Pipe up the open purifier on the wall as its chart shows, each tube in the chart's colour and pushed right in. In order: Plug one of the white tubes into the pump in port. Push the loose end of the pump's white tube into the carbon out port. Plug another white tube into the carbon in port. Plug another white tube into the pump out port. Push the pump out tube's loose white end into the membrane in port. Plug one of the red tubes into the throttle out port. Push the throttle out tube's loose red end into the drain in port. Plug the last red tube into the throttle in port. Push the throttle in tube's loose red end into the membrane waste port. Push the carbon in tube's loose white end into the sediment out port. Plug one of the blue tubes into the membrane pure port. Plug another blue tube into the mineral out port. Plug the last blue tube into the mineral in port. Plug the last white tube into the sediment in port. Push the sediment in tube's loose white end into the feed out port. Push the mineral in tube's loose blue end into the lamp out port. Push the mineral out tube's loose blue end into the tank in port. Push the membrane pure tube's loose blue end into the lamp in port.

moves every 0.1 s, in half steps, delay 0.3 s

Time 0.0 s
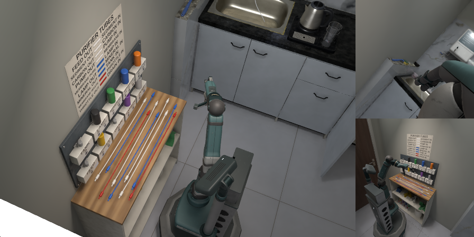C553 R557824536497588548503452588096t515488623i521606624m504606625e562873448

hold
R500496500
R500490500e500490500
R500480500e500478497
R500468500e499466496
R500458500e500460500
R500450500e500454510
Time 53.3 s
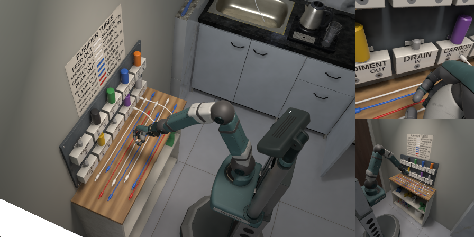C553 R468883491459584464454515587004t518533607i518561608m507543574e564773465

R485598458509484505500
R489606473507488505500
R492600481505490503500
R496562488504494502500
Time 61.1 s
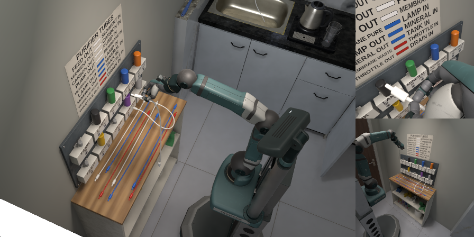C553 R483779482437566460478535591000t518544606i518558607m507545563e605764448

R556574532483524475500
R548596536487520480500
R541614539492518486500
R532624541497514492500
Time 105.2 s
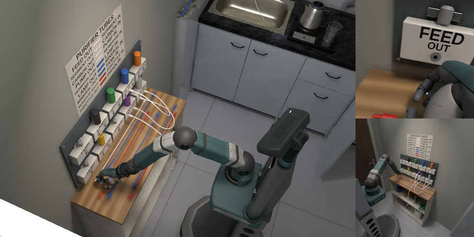C553 R430914446470586458419500559004t518534607i518561608m506543574e527803452

R495528494500498500500
R490556485500496500500
R492558486
R496542495
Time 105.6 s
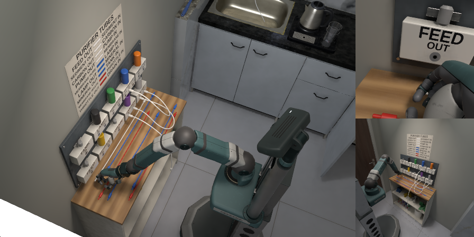C553 R430915446470586458419500559004t518534607i518561608m506543574e527803452

R500526500
R500516500
R500508500
Rt500499500
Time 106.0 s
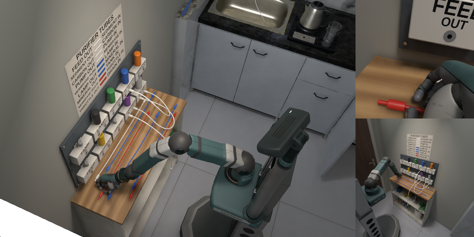C553 R429926444471586458418500558003t518534607i518561608m506543574e523811451

Rt500503500i500495500
hold
hold
Rt500502500i501495500
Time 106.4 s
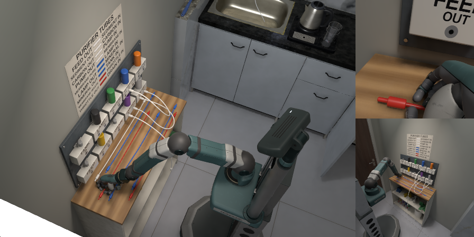C553 R429927443470586458418500558003t518534606i518561608m506543574e522813451

hold
Rt499502500i500495500
Rt499503500i500495500
Ri500495499
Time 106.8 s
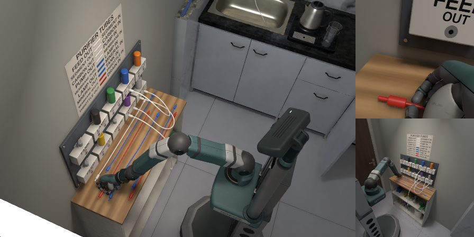C553 R429927444470586458418500558000t518537606i519556608m506543574e522813451

Rt499501499i500498499
Rt500506496i501494496m500500499
Rt500511493i502489493m500500497
Rt501514492i503486492
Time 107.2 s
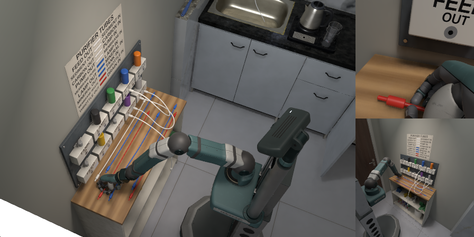C553 R429927444470586458418500558000t518537607i519554609m506543574e522813451

R500500500m500500497
R499484498m500500497
R499466498i502488492m500500497
R500456497500498500500t500510494i502491494m500500497
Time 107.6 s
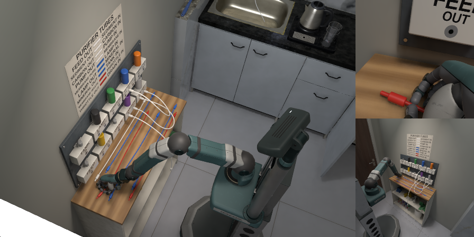C553 R429927444470586458418500558000t519537606i520553608m506543571e522813451

R499458496t500507496i501494496m500500497
R499476498m500500497
R500492500500500500500m500500497
R500498500m500500497
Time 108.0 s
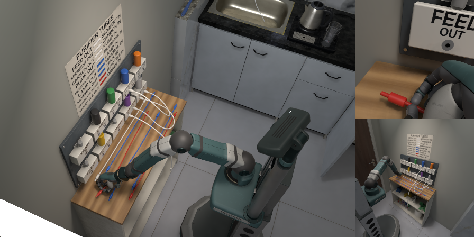C553 R429920443471586458418500557000t519537607i519553608m506543568e524809451

Rm500501498
Rm500501498
Rm500501499
Rm500501499
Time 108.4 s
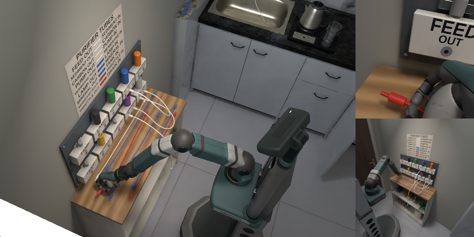C553 R428918443471586458418500557000t519537607i519553608m506543564e525807450

R498474501500500503500t500509495i502492495
R500422500498502507500
R501380502496502511500i502491495
R503366500497502512500
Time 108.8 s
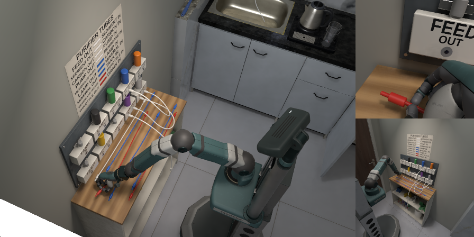C553 R428918443471586458418500557000t519537607i519553608m506545563e525807450

R500366500497502512500
R499366498496502511500i496493496
R502366499496502511500
R502366499497502512500
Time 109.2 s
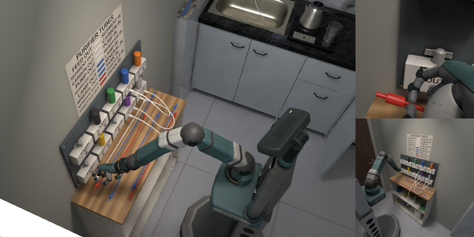C553 R428893443463582457419494559000t521537607i525552608m506545563e534794450

R500366500496502514500i498493495
R500366500494504512500i498492495
R501368502496504511500
R504368505496504511500
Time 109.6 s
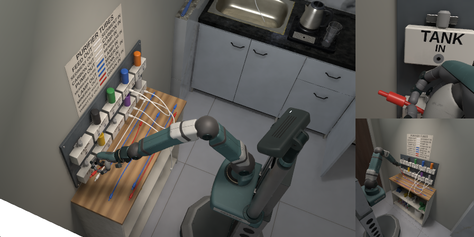C553 R428864443455577456421488560000t520537607i522552608m506545563e548781450

R507370512495506509500
R513368520492508509500
R518370529489510506500
R522376538488512504500
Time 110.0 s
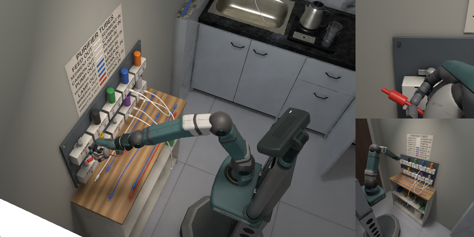C553 R428835444447571454424484563000t518537607i519552608m506545563e560773450

R530382551487516503500
R535388561484520500500
R543394571482522496500
R548400577481524495500
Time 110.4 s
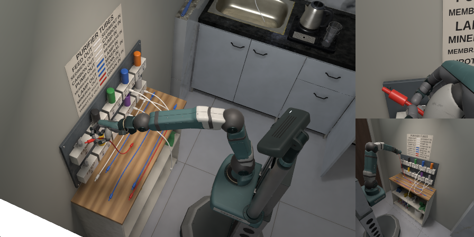C553 R432807451440565453431487571000t518537607i519552608m506545563e571769451

R557412580479526493500t500511494i502491494
R571432577479528489500t500512493i502489493
R580454569478528485500t501514492i503488492
R588476560478526482500t501516491i503486491
